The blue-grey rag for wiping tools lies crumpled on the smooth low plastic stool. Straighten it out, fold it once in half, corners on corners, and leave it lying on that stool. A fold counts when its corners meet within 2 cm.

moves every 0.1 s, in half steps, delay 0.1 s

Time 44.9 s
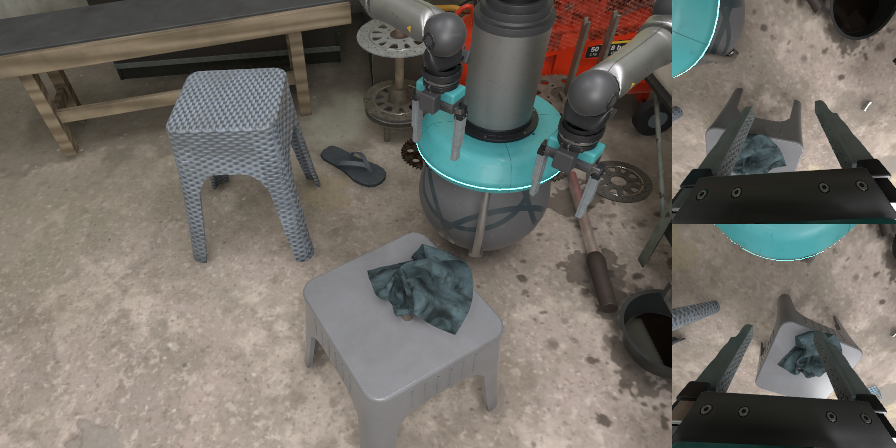C547 R536667451500600500573500431080e506603512 L590678420501600500572499431080e639611466

hold
R500506500 L500506500
R500516500e500516500 L500516500e500518500
R500526500e500530500 L500526500e500530500
R500524500e498528500 L500524500e500528500
R500512500e498514500 L500512500e500514500
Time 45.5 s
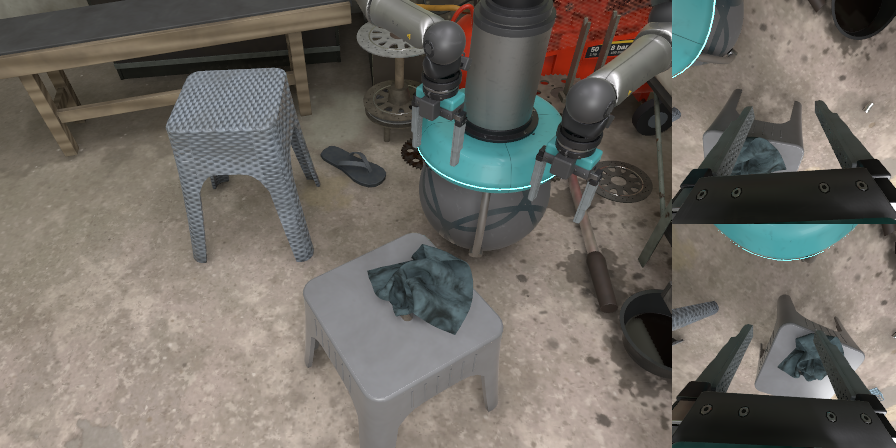C547 R536671451500600500573500431080e506608512 L590683421501600500572499431080e639615466

hold
hold
hold
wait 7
L491500494498500501500
L481500485495498505492
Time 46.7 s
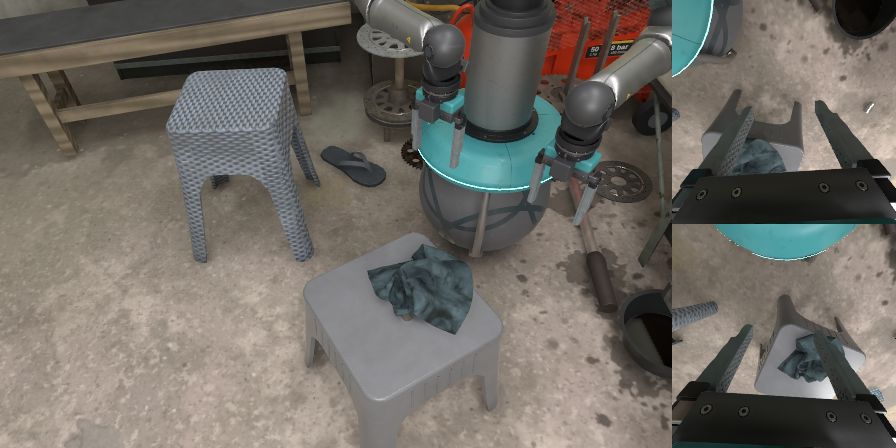C547 R536672451500600500573500431080e506608512 L589683420501600499572499431080e638616466

L463502473489496510500
L447506463482494514484
L431510451479494518500
L423512445479494520491
L421514442479494520500
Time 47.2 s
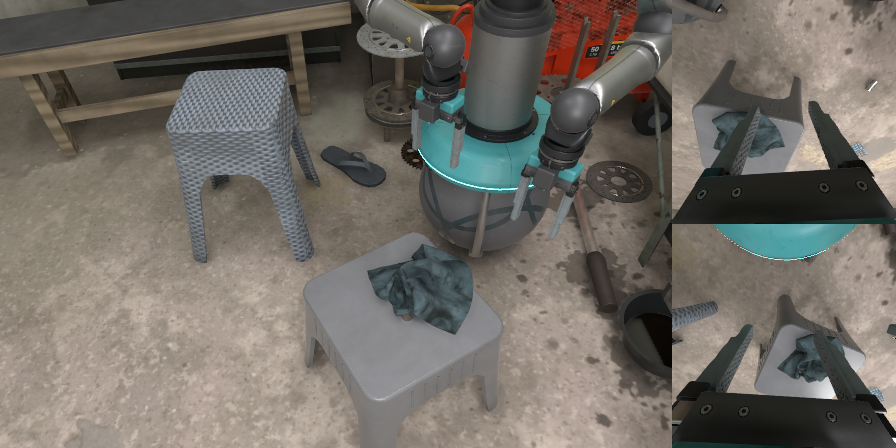C547 R536672451500600500573500431080e506608512 L574685409488598484576499435055e631619465

L421518442479494518493
L421524442480494516500
L423530445482494514493
L426536448485496513500
L428542450485496513494
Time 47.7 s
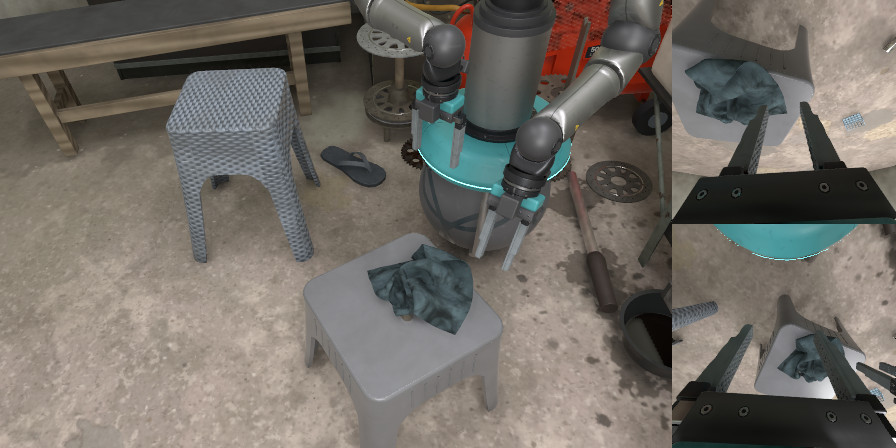C547 R536672451500600500573500431080e506608512 L554693394476591467579499439041e615621460

L438542457487496511500
L447540463490498508500
L465530473495498505500
L477518484497498503500
L492508492
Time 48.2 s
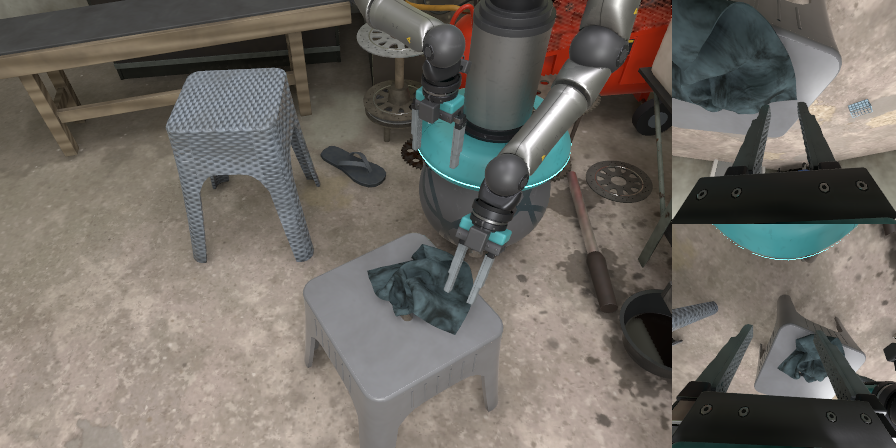C547 R536672451500600500573500431080e506608512 L541702386470587460581500441035e601619453

hold
hold
hold
L500512498498500501500
L497524493
L495538488498498501500
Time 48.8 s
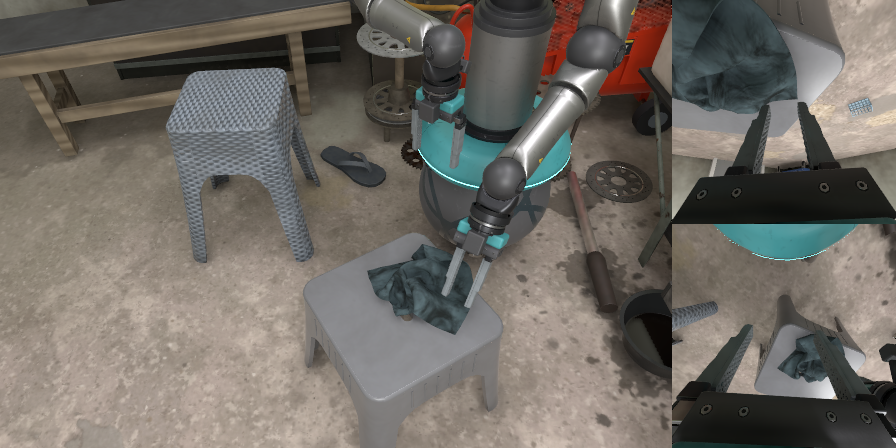C547 R536672451500600500573500431080e506608512 L541704385470586459581500441035e599619452

L493544486495498503500
L496538493
L497524495
L499514498
L498508500
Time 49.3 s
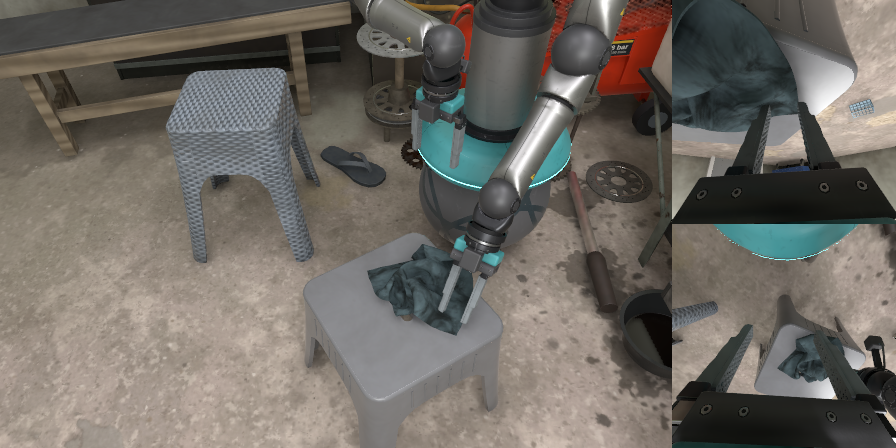C547 R536672451500600500573500431080e506608512 L540713382469585457581500442035e590615445

hold
L500502500500500500497
L502502500500500500509
L502502500500500500490
L502502500502500499490
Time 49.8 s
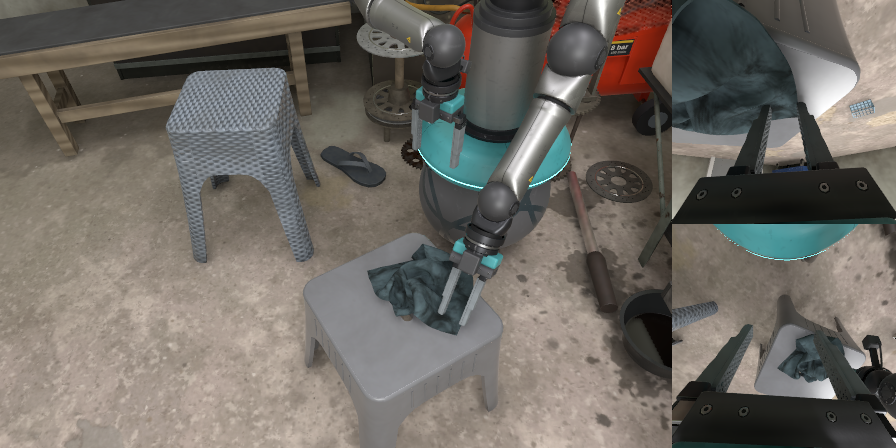C547 R536672451500600500573500431080e506608512 L540713382469584456581500442034e589614444

L502502500502500499490
L500502502500500500493
hold
hold
hold
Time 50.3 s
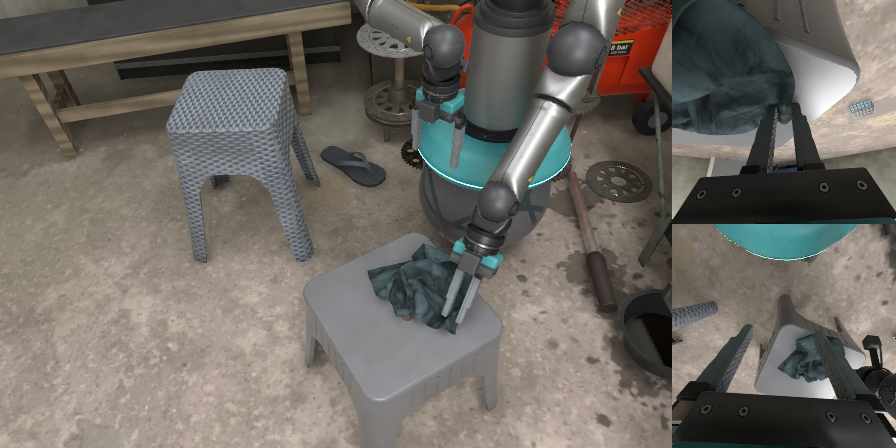C547 R536672451500600500573500431080e506608512 L540713382469585457581500442018e589614444

L500502500502500500491
L500502500502500500491
hold
L501502502500500500495
hold
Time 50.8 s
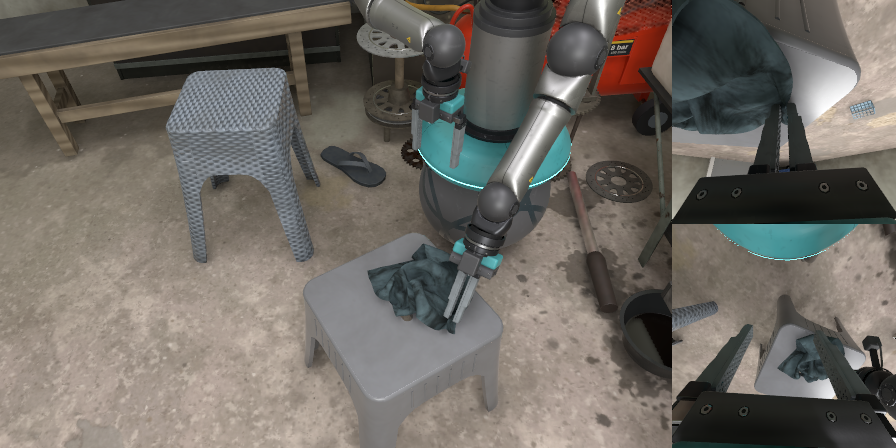C547 R536672451500600500573500431080e506608512 L540713382469585457581500442005e589614444

hold
hold
hold
R500498498498498501500 L502490500
R501496496493498503494 L502476500
R499494494486496505500 L498452500498500500500
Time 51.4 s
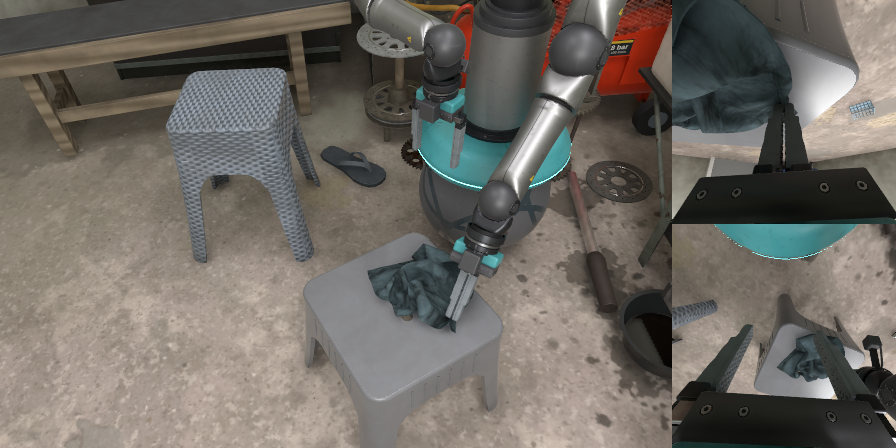C547 R536671451499600498573499432074e506608512 L540711382469585457581500442002e592616447

R498492491482492508494 L498432501
R499490487476490513500 L500412502498498501500
R500488484474488514495 L498398501495498503500
R500486484472488514500 L496390501495498503500
R498484483470488515496 L495388503495496503500
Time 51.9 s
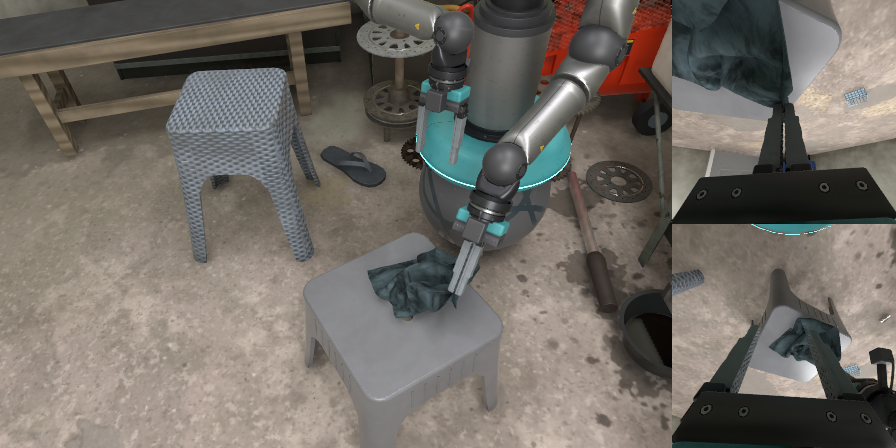C547 R535668447489596476580494440063e504608517 L539687383469583454582499443002e604621457

R500484482470488515500 L495388505495496503500
R500484482470488514497 L492390506493496504500
R500486482470488514500 L490390508493496504500
R498486483470488515497 L489390510493494504500
R500484482470488515500e493498523 L487390511491492504500
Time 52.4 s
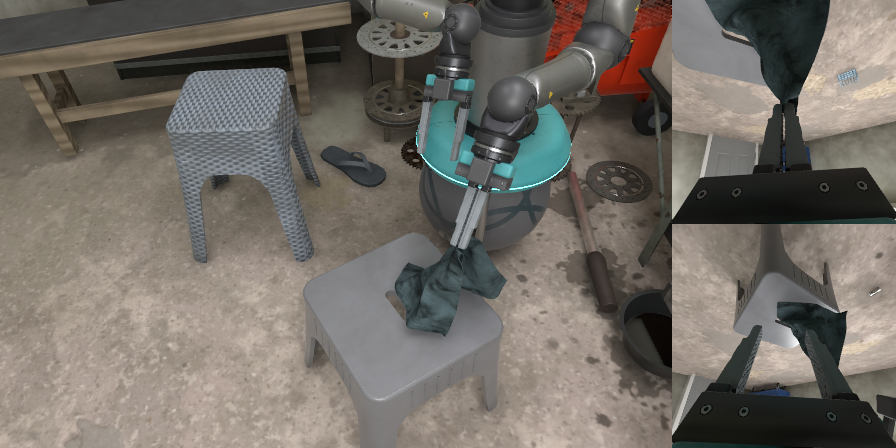C547 R535664443481584449587490451053e503609524 L537658386468579448584499446002e605621462

R500482482470486514496 L487392513488492505500
R499482479468486515500 L487396513488494505500
R498482481468488515497 L487400513490494506500
R499480479468488515500 L486406515490492506500
R498478475468486515496 L486412515488490507500
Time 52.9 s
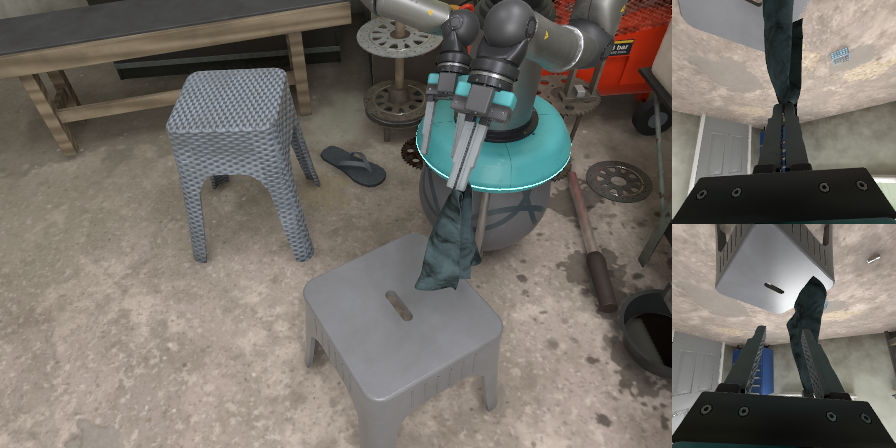C547 R535659437478562425593491465046e503609530 L534630390467572439588499452002e598621463

R500478473467486517500 L486422515486490507500
R499476471467488517496e501500504 L484428517486490507500
R498474473470488515500 L484436517488490507500
R499474471472488514500 L484444515488492505500
R499480477477490511500 L487456513488492505500
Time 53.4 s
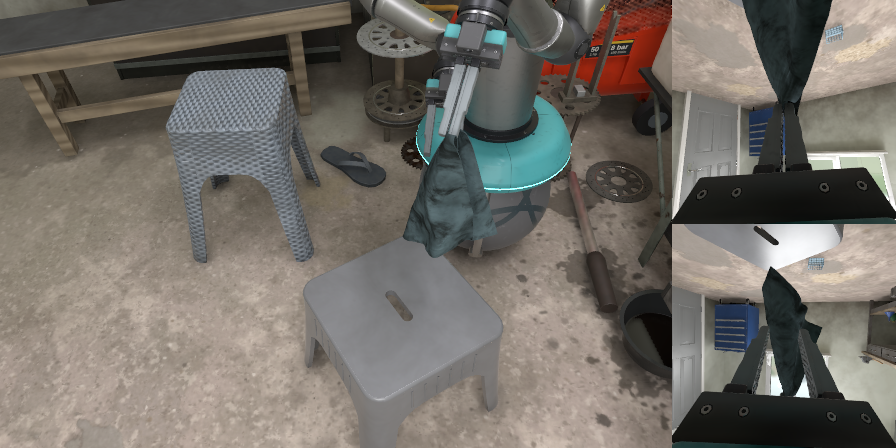C547 R535653430481536408598497479038e503610532 L530612394469562428592500460002e590619465

R500482482482492508500 L489466512491494504500e494498492
R499486487486494505500 L492478508493496503500e501500486
R498492489491496504497 L497488505495498503500e500500492
R499496496
L500500500
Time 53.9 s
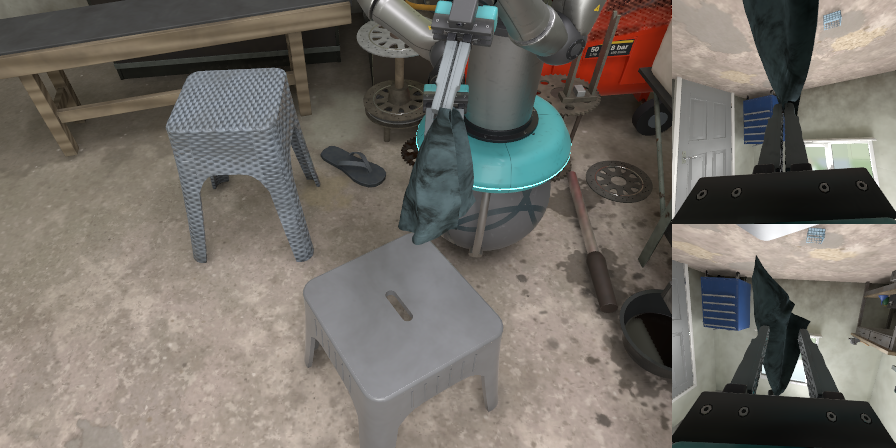C547 R535650427484524404599500484035e504610531 L528606396470557424593500463002e589619464

hold
hold
hold
hold
hold
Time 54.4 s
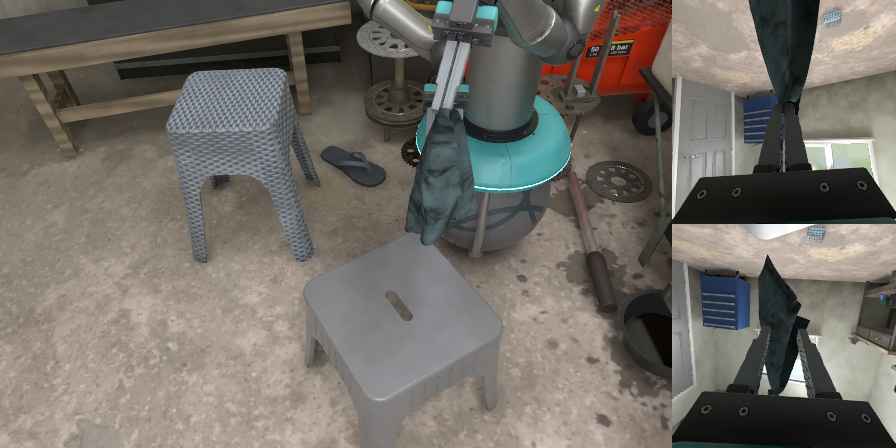C547 R535650427484524404599500484035e503610531 L528606396470557424593500463002e589619464

L500500500500498500500
hold
hold
hold
hold
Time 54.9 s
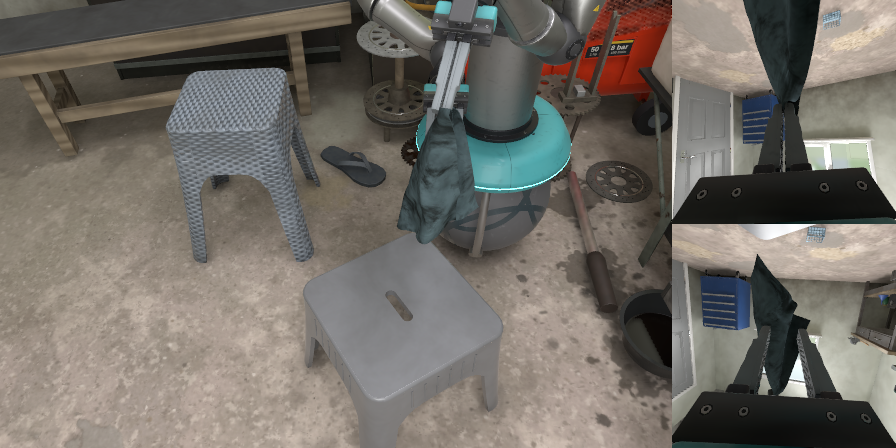C547 R535650427484524404599500484035e503610532 L528606396470557424593500464002e588619464

hold
hold
hold
hold
hold
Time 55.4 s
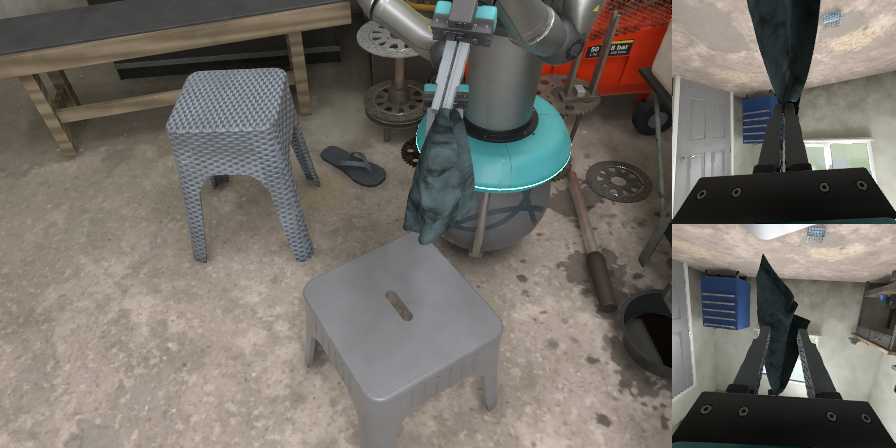C547 R535650427484524404599500484035e503610532 L528606396470557424593500464002e588619464

hold
hold
hold
hold
hold
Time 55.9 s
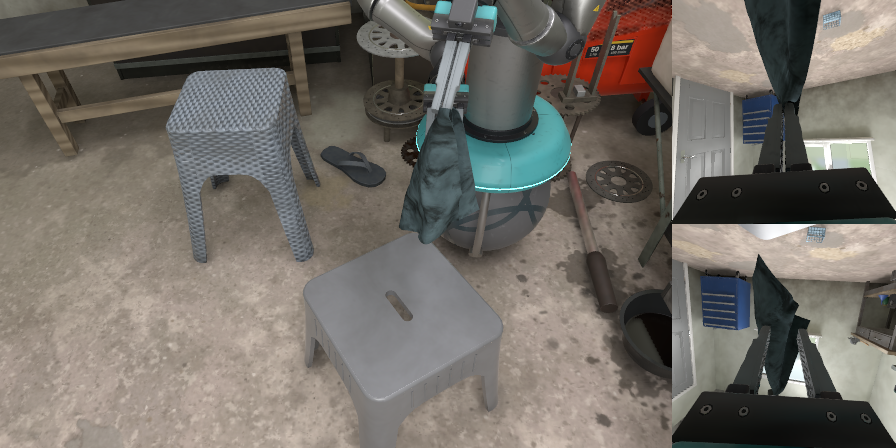C547 R535650427484524404599500484035e503610532 L528606396470557424593500464002e588619464

hold
hold
hold
hold
hold
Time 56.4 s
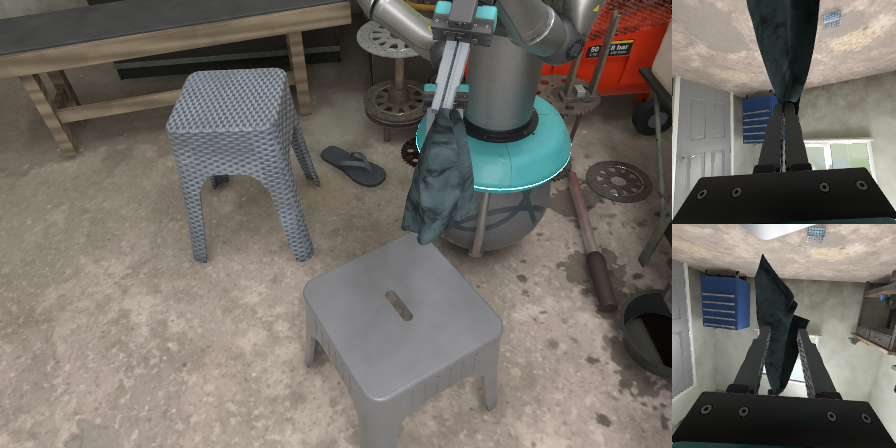C547 R535650427484524404599500484035e503610531 L528606396470557424593500464002e588619464

hold
hold
hold
hold
hold
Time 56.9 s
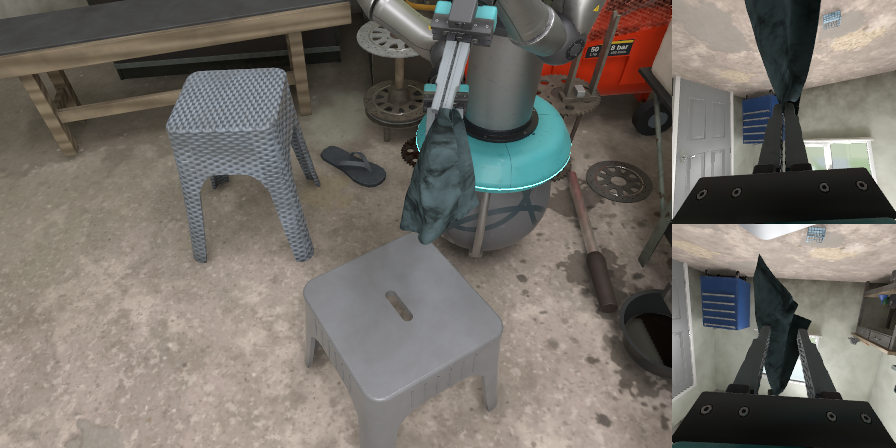C547 R535650427484524404599500484035e503610531 L528606396470557424593500464002e588619464

hold
hold
hold
hold
hold
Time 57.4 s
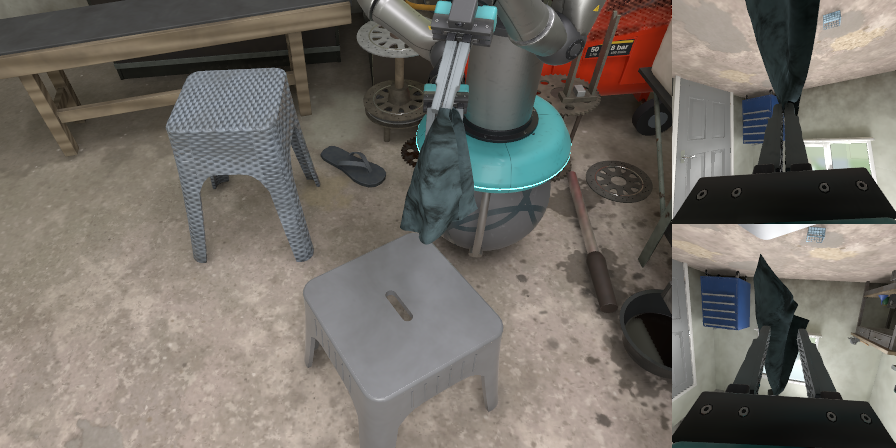C547 R535650427484524404599500484035e503610532 L528606396470557424593500464002e588619464

hold
hold
hold
hold
hold
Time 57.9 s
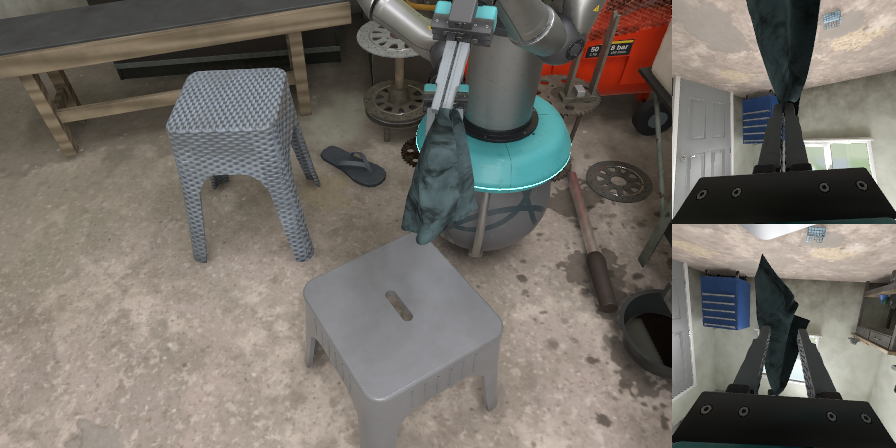C547 R535650427484524404599500484035e503610532 L528606396470557424593500464002e588619464

hold
hold
hold
hold
hold
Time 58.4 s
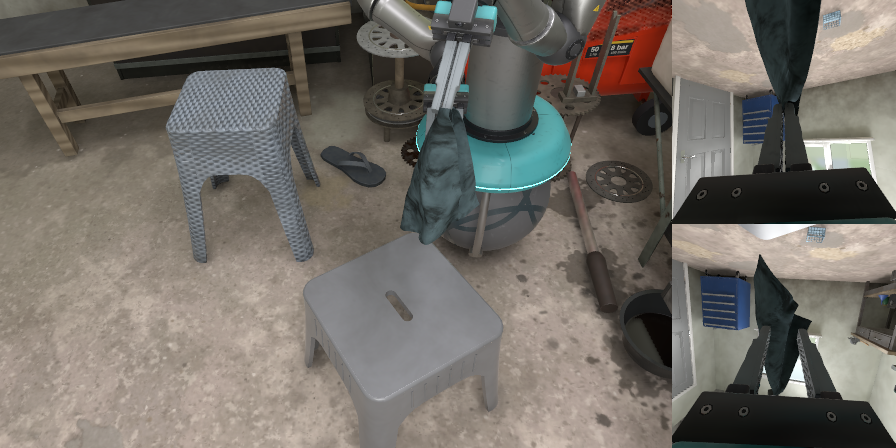C547 R535650427484524404599500484035e503610532 L528606396470557424593500464002e588619464

hold
hold
hold
hold
hold
hold
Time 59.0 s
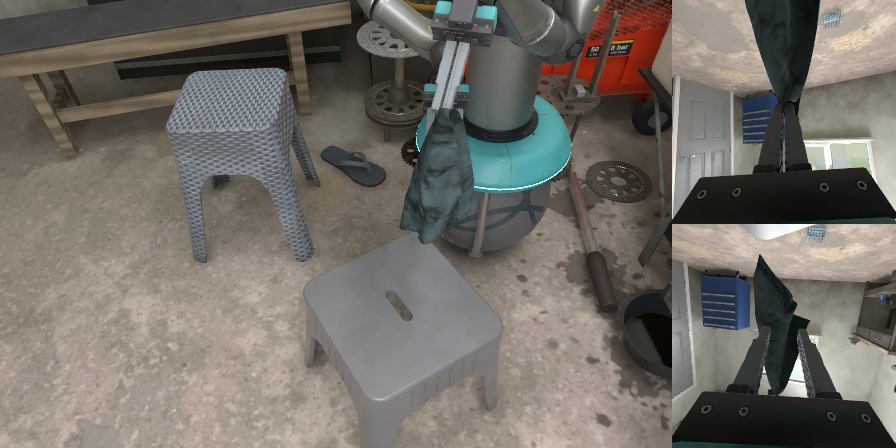C547 R535650427484524404599500484035e503610532 L528606396470557424593500464002e588619464

hold
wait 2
L498500500501498502500
R500500498498502501500 L498500500501492504500
L495500497502486511500e495498495
R500502498498504501500 L493500496501480515500e498496483
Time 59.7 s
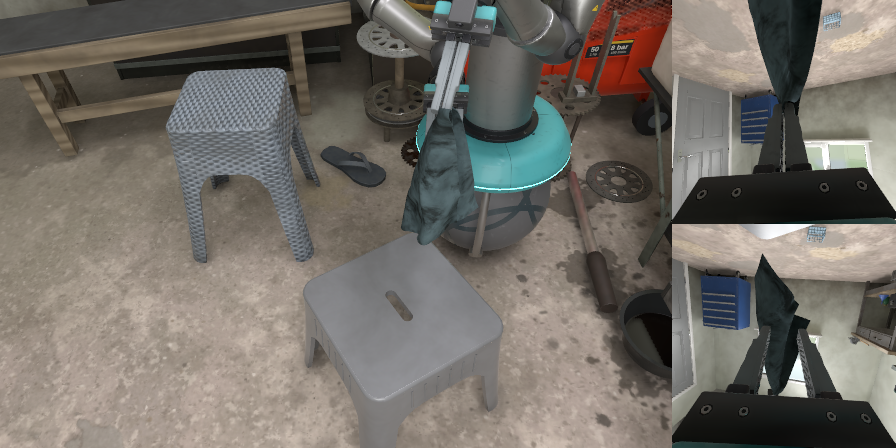C547 R535650426483523404599500483035e504610531 L527606396472557423594503467002e588619464

R499502498496506501500 L491500494502474519500e492494484
R500500498494506501500 L491500494503470521500e484494488
R500500498494504501500 L489502493503470521500e480492491
R500502498496506501500 L490502491503470521500e479490493
R500502498496506501500 L489500493503470523500e477490493
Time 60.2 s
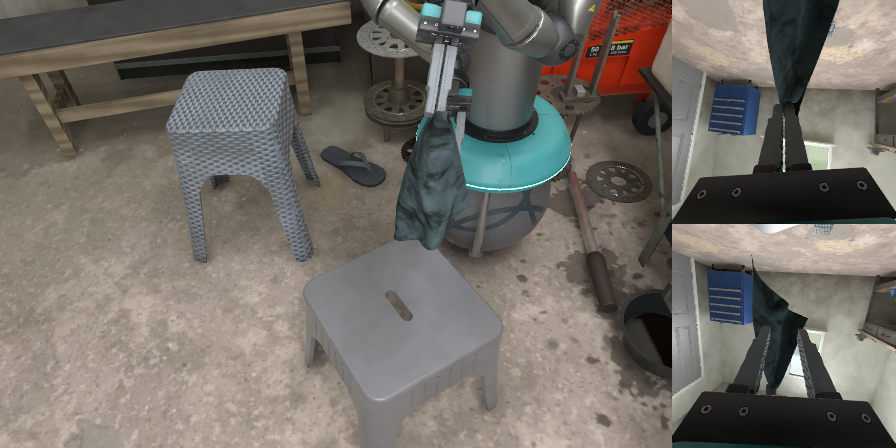C547 R535650426479519404598500479035e508612530 L525606394482554418598520492002e584617461

R500502498496506501500 L489500493503468523500e477488486
R500500498493506503500 L489502493503468523500e475488482
R500502498493506503500 L489502493503470521500e476486480
R500502498496504501500 L489502493503470521500e475484482
R500502498496504501500 L489500493503470523500e474482479
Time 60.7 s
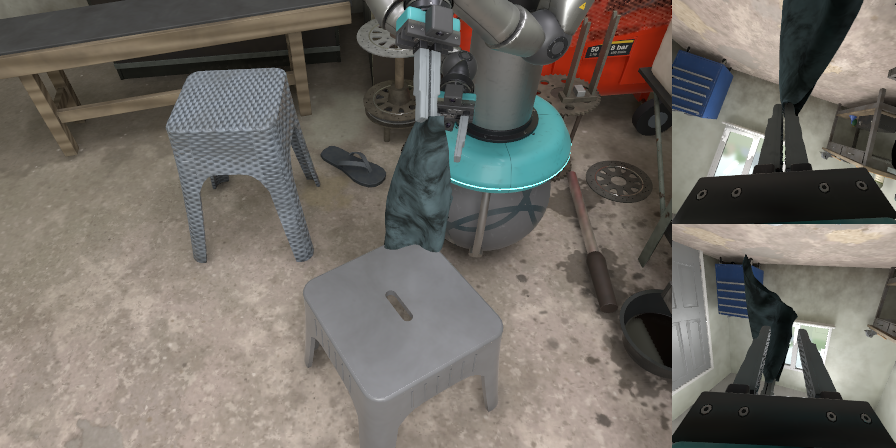C547 R535651425473514405596501473035e511614529 L522607392495554416589540520002e577613457

R500502498496506501500 L489500493503470523500e474482479
R500502498496506501500 L489502493503470521500e474480481
R500500498494506501500 L489502493503470521500e472480489
R500502498496504501500 L491502494504474519500e475482492
R500500498496504501500 L493500496503480515500e481486493
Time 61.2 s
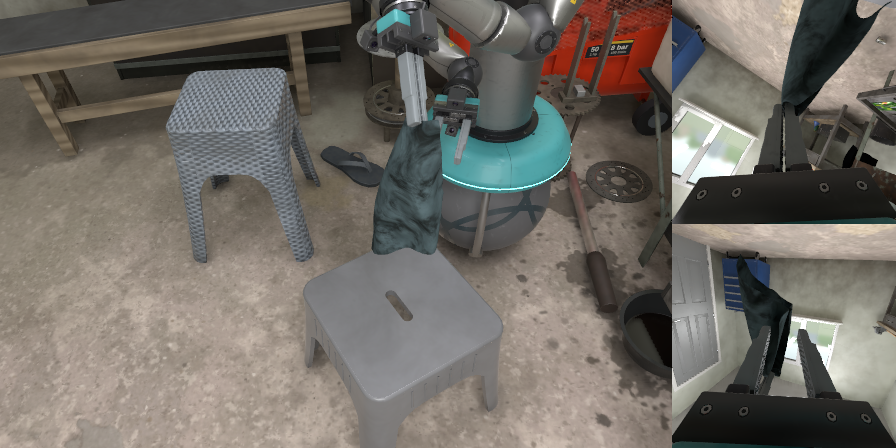C547 R535651425469509405595500469035e515616527 L519607390507556417571556544002e570608453

L495500497501484513500e486486489
R500500500498502501500 L497500497502488509500
L499500498501492506500
hold
hold
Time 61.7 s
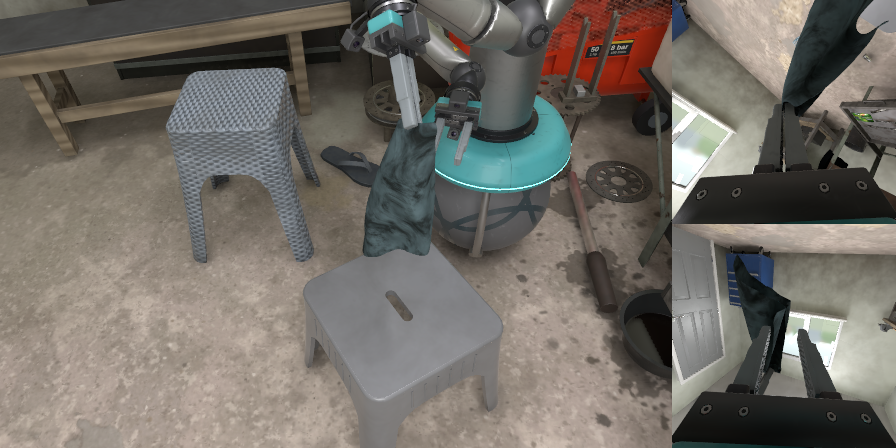C547 R535651425467507406594500467035e516616527 L518607390512557419560561552002e568606452

hold
hold
hold
hold
hold
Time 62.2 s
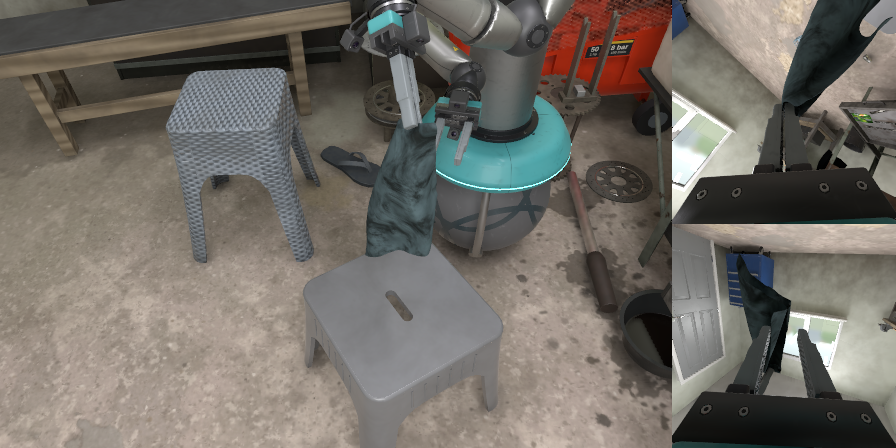C547 R535651425467507406594500467035e516616527 L518607390512557419560561552002e568606452

hold
hold
hold
hold
hold
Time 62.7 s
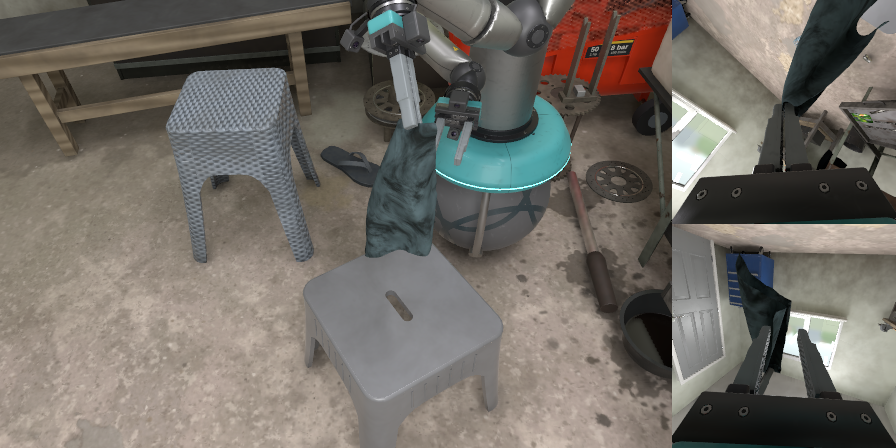C547 R535651425467507406594500467035e516616527 L518607390512557419560561552002e568606452

hold
hold
R497502497498498500500
R494502492498492500500
R486500482494484501500
R480500473491478502497
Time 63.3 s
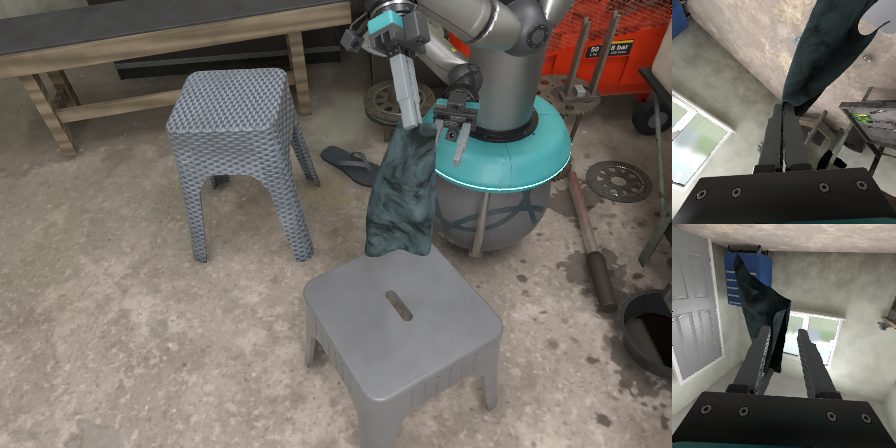C547 R534651423471506405596499471035e513615526 L518607390512557419560561552002e568606452

R470502462489472502500
R468502453487468501496
R464502442487468501500
R466500434487470501500
R479498440492478500500
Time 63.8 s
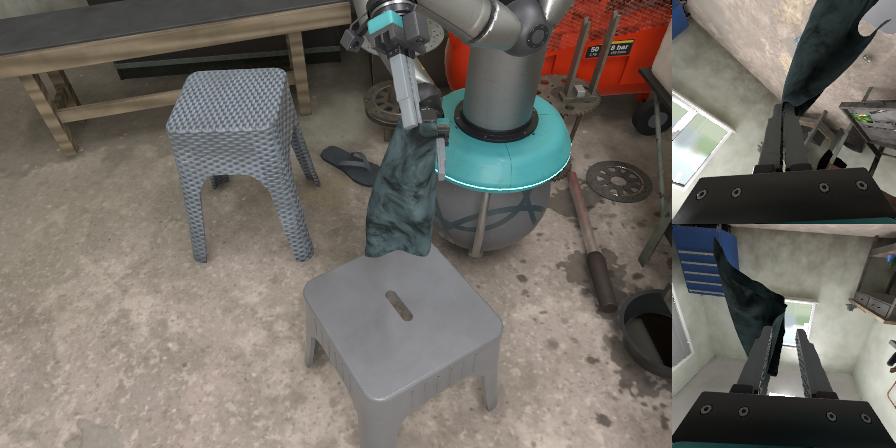C547 R526651411497494400600500497031e506608513 L518607390512557419560561552002e568606452

R493496449496486499500
R503496460498492500500
R504498466498496500500
R506498475
R504498484500500500500
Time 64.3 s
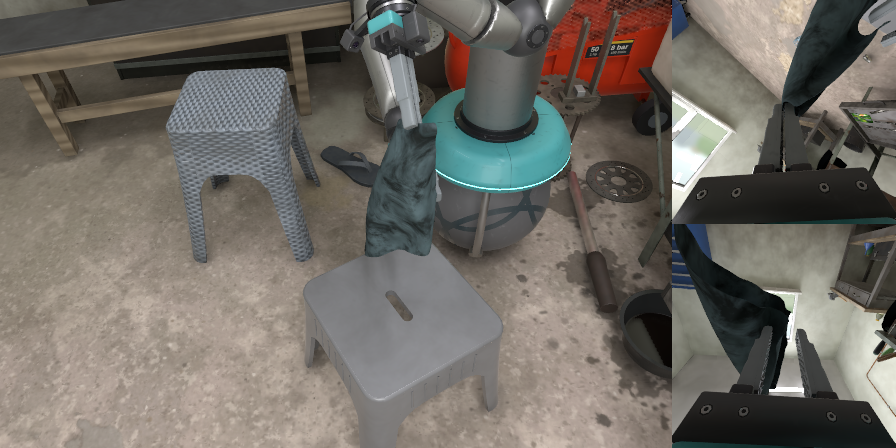C547 R524650399507490401600500508031e511606502 L518607390512557419560561552002e568606452

R499500494
hold
hold
hold
R500500500500500500469
hold
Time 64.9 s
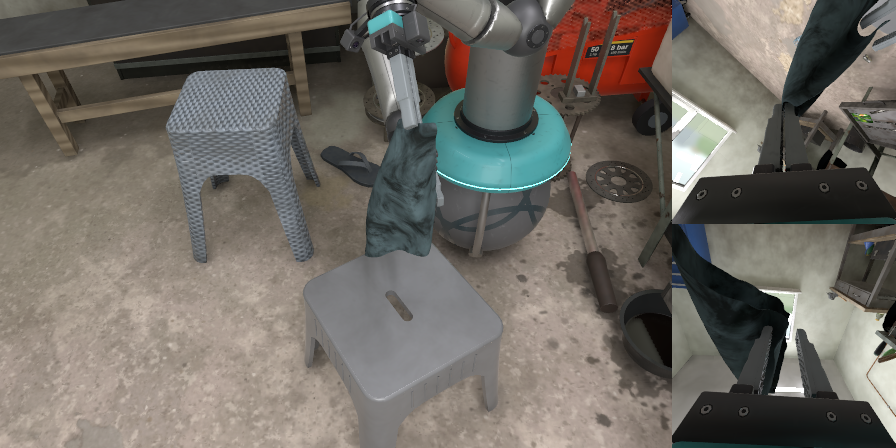C547 R525650398507490401600500507031e511606501 L518607390512557419560561552002e568606452

hold
hold
hold
hold
hold
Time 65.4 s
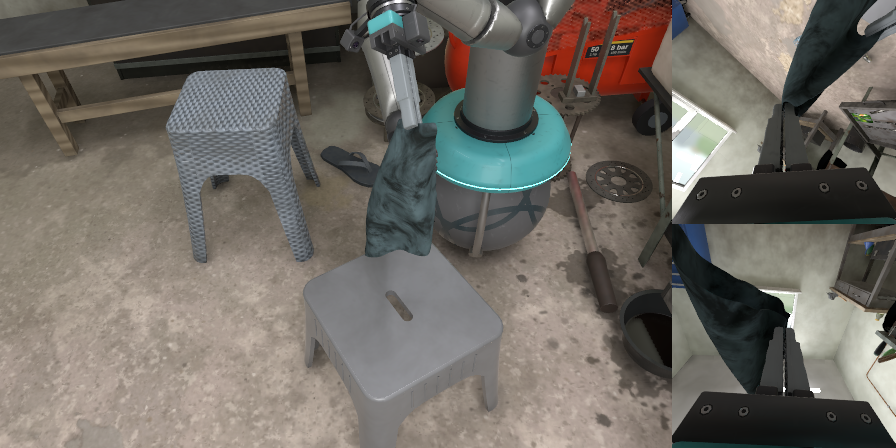C547 R525650398507490401600500508002e511606501 L518607390512557419560561552002e568606452

hold
R498502501502500500500 L499500498
R495504503503500503500 L497502495502502500500
R486508505508500508500 L496508489503506503500
R477512509515502514500 L494514480504510507500
R469516511522504520500 L494520472506512508500
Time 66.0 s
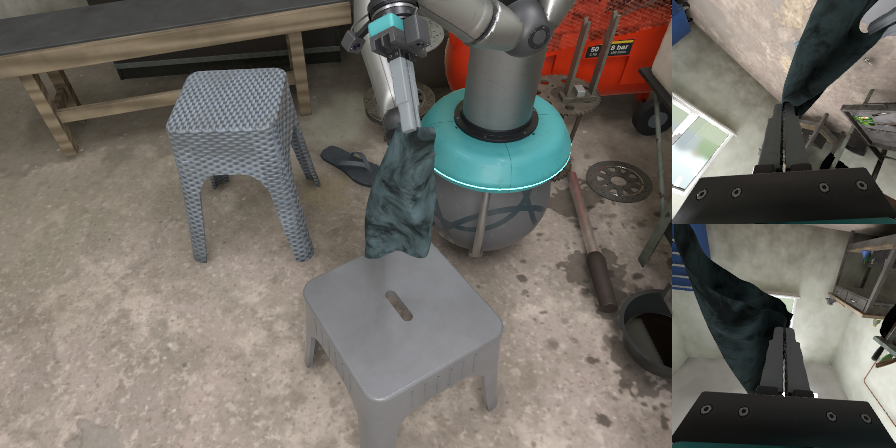C547 R522652399507497400600505507002e507605504 L517609387507559420560561551002e569607451

R466516513524504522500 L493524470506514508500
R462516514525504524500 L491528467508516510500
R461514516527502525500 L491530467507516512500
R460508513527502525500e463482528 L491532467508516510500
R460502513527504525500e466480523 L493536470508516510500
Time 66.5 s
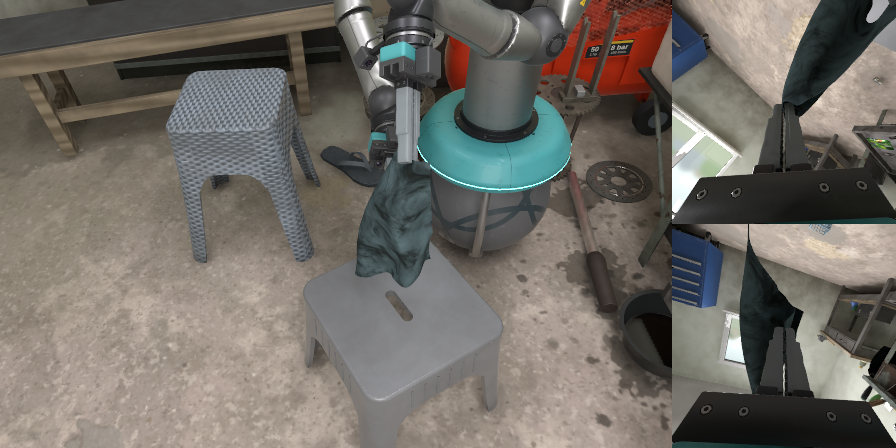C547 R512656403502521402597525507002e497601512 L515616379491565424562563547002e575609448

R460498511527504525500 L493540468508516510500
R460496511527502525500 L495542468508516510500
R458498511527502527500 L495548468508516510500e533508483
R458498513527504527500 L495550470508516510500e533506481
R458498511527504525500 L494550472508516510500
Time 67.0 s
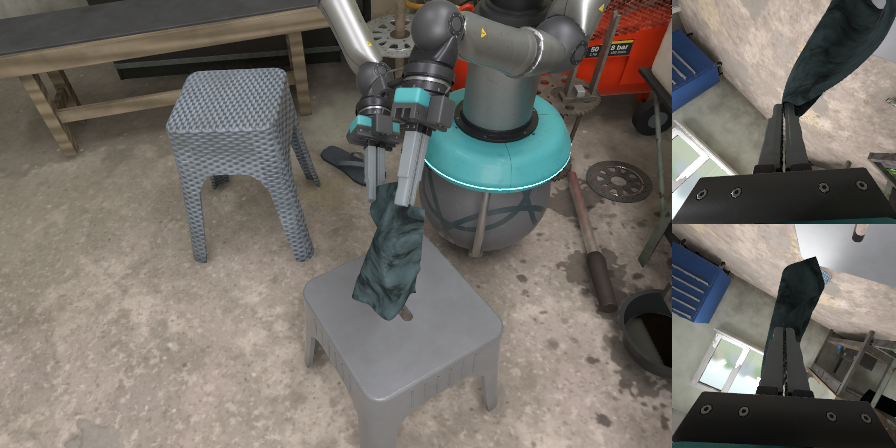C547 R501654406491543410589544513002e487589511 L514628370475569432563565543002e583611444

R459498507529504525500 L491552477508516510500
R462498503529504525500 L488550481508516510500
R465498502529504525500 L486548482508516510500
R465498500527506523500 L485546484508516510500
R466498496527506523500 L485546486506516510500
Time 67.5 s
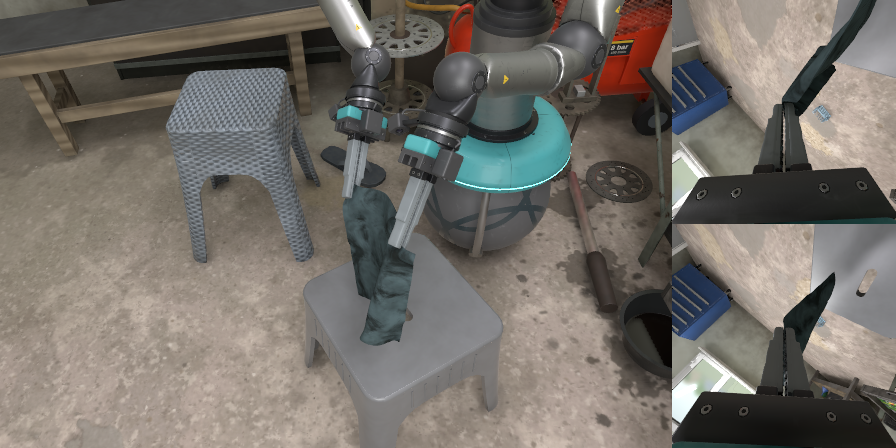C547 R491654407476561424578558523002e484574499 L511642365459571442563568539002e587612440

R468496495527504525500e515462452 L487544487506516510500
R471496493526504522500e517478463 L486540489508516510500
R477498494520504519500e517490471 L488534491506514508500
R483500494517502514500e516496475 L489528495505510505500
R489500495512502511500e512500484 L493520496503506505500
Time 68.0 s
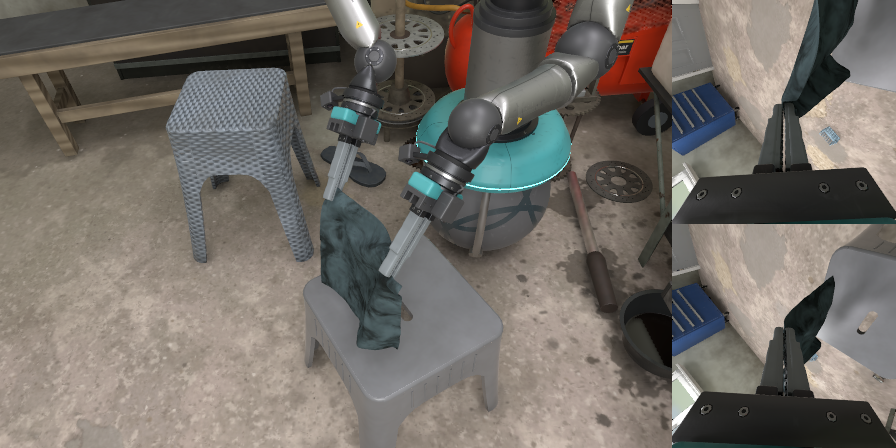C547 R484653405462570439567566533002e488568489 L507652362447570452562570535002e589610436

R491498496508502508500e508504492 L497514497501504502500
L498508500502502500500
hold
R500502500 L500500500
hold
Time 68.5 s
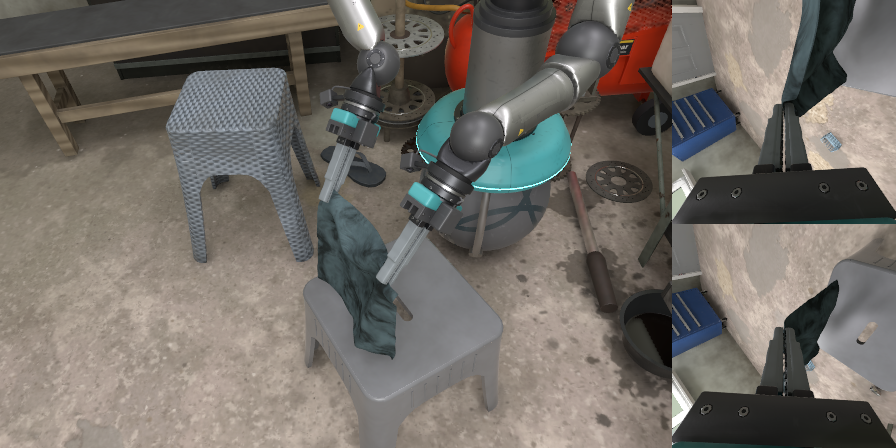C547 R483653405459571442565567535002e489568488 L507654362446570454562570534002e589609435

hold
hold
hold
hold
hold
